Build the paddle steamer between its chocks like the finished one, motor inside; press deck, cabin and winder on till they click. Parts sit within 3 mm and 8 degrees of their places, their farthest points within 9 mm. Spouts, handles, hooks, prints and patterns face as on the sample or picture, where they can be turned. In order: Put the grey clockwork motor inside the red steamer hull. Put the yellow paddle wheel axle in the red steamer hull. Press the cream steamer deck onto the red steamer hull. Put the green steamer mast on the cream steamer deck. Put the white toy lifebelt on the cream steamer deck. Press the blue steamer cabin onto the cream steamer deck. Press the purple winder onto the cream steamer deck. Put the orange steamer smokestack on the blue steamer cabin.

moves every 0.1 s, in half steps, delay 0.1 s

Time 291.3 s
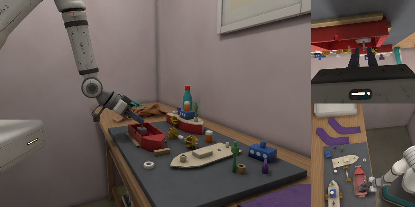C510 R483551445573564526466500594020e420425412

R526478482500536500507
R530486481500538500500
R532490482500538500500
R532494482500538500500
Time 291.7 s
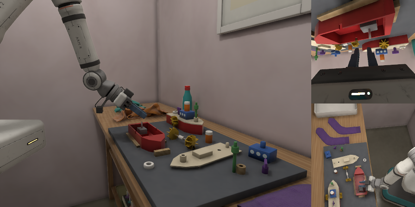C510 R488545441577564508491500600022e416423412

R534498482498538499500
R536500483498540499500
R536500483500540500500
R534502482500538500500
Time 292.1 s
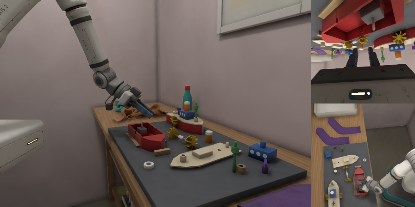C510 R495545437576564486518500598027e418426416

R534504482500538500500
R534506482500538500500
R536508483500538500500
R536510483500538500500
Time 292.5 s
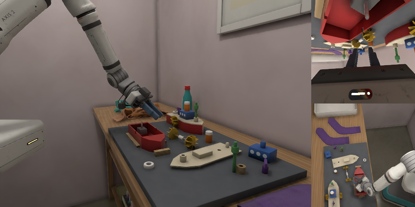C510 R501545435570564469541500591027e423431419

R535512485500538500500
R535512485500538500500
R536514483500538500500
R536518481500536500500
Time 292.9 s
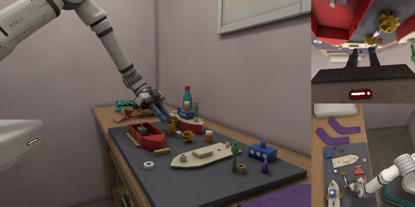C510 R509548431557564449566500575027e431439422

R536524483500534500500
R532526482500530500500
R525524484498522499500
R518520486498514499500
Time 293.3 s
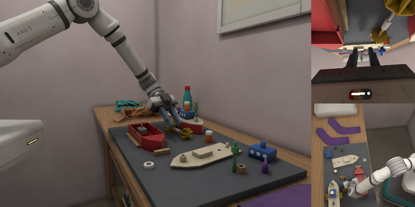C510 R517553427543564437583500556027e439450424

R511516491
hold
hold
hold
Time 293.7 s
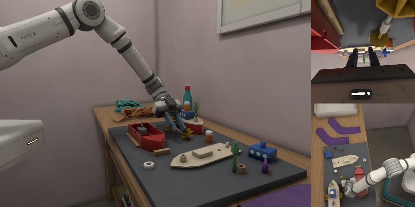C510 R519556425539564433586501551027e443455424

hold
R497492510502500501500
R495486526
R494484552504500501500
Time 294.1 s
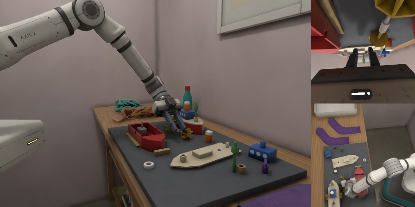C510 R519555426539564434586501551027e442454424

R497490574507500504500
R498498582507500504500
R501506575507500504500
R501514550505500503500
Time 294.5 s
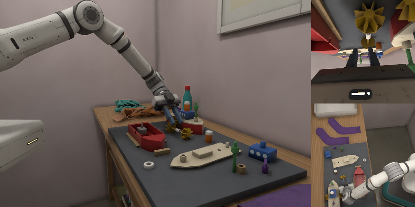C510 R518553439538567436586500551027e440457429

R503514526
R502510509502500501500
hold
R500500500
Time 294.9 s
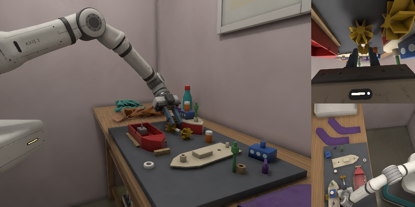C510 R519556446536570438586500551027e440462433

hold
R501500498
R503508497
R504516493
R507526489
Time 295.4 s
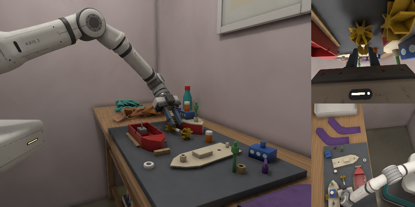C510 R519557446536570438586500551027e441462432

R508526488502500499500
R507522489
R503514490500500500500
R501508496
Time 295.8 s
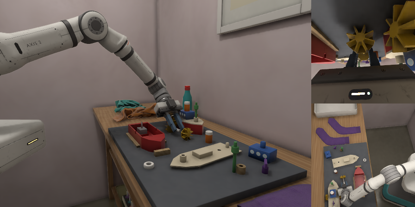C510 R520562444537570439586499551027e442464432

hold
hold
R500500500500500500473
hold
hold
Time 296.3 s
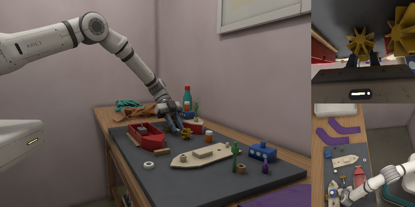C510 R521562443536570439586500551027e443465432

hold
hold
hold
R499496502
R498486499500498500500
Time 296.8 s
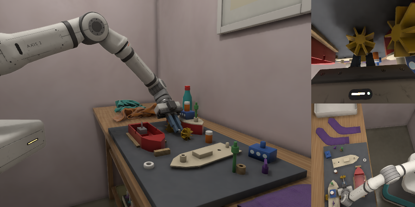C510 R521562443536570438586500551011e443465432

R496474499500494500500
R489464495500486500500
R483458493500476500500
R478458490500466500500
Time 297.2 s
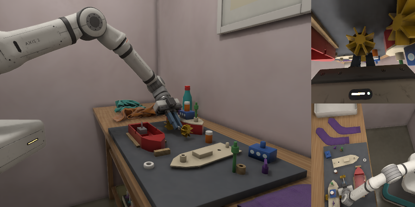C510 R520559443538570440585500553011e441460431

R474462489500462500500
R472468488500462500500
R473472491500462500500
R473476491500462500500
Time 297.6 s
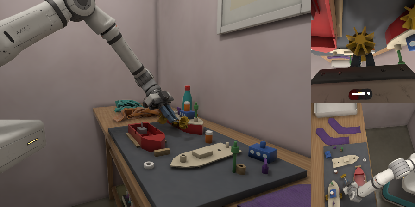C510 R515551441553570452567500574011e433445426

R473478491500462500500
R473480491500462500500
R473482491499462502500
R472484490499462502500
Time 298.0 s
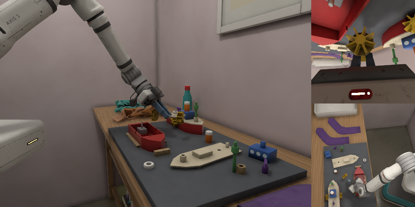C510 R509546439565570469544499590011e427434419

R471486492500462500500
R469488492500460500500
R469490492500460500500
R471492492500462500500
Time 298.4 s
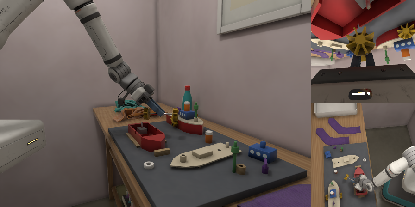C510 R504543438570570485521500598011e421426412

R471496494500462500500
R471500494500462500500
R469504492500462500500
R469512492500462500500
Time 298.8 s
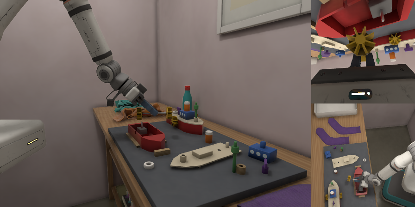C510 R497542436571570507490500600011e418421405

R469522494500464500500
R474542497500470500500
R482556499500478500500
R492552500
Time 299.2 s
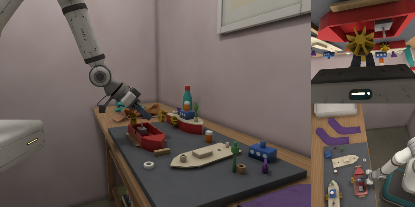C510 R491547434568570524467500594011e421421402

R498534499502496501500
R498516499
R500504500500500500500
R500500500
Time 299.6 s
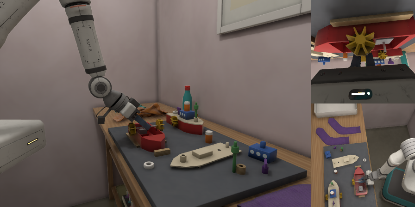C510 R490555434566570528462499592011e427426404

hold
hold
R502502501
R502504501
R502510501
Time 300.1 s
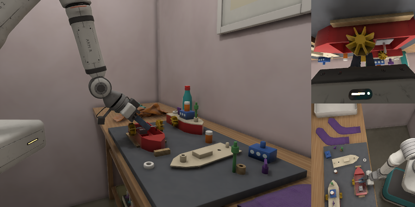C510 R490556434566570527462500592011e427426404

R500514500
R500516500
R500514500
R500508500
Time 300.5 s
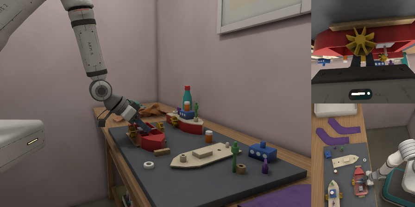C510 R490558434566570527462500592011e429428405

R498506499
hold
hold
hold
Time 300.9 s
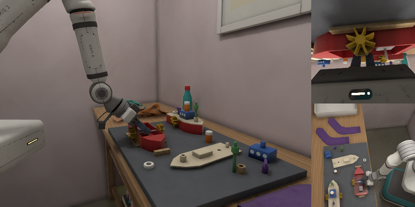C510 R490560434566570527462500592011e430429406

R500498500500500500513
hold
hold
hold
hold
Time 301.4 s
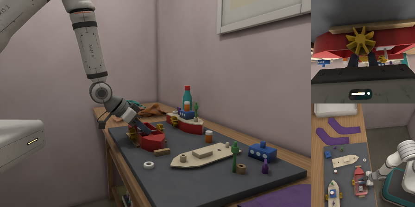C510 R490559434566570527462500592022e430429406

hold
R498498499
R494490498
R489476493
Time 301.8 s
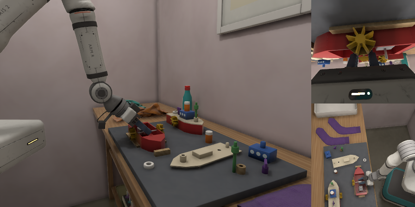C510 R490559434566570527462500592024e430429406

R488454484500508500500
R491436473501516498511
R505440466501526498500
R521456460501534498521
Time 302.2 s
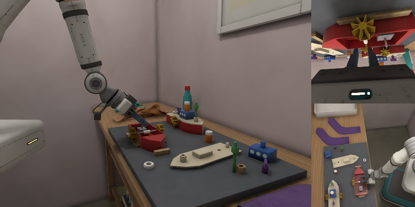C510 R488549430568569523469500595024e423422402

R531474461501540498500
R535482462499540498519
R537490462499538498500
R541496461499538498512
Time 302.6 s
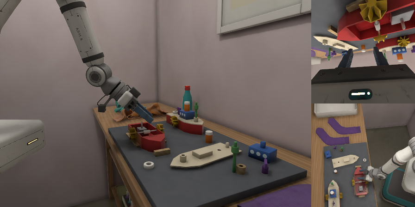C510 R494544422573569504495500600055e419419400

R543500462499540498500
R543502464499540498500
R540506465499538498500
R543508464499538496500
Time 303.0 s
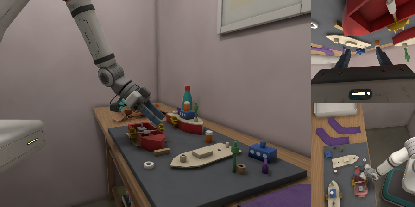C510 R503544415572567483523500597066e423422402

R543510464499540498500
R545512464499540498500
R544512466499538498500
R544514466499538498500
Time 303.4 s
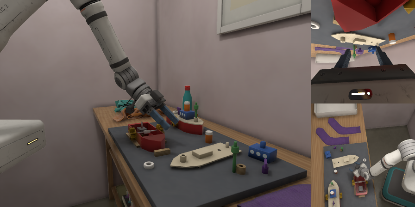C510 R513546407566566463549500587066e430428405

R544516466499538498500
R544518466499538498500
R542520468499538498500
R541520470499538498500
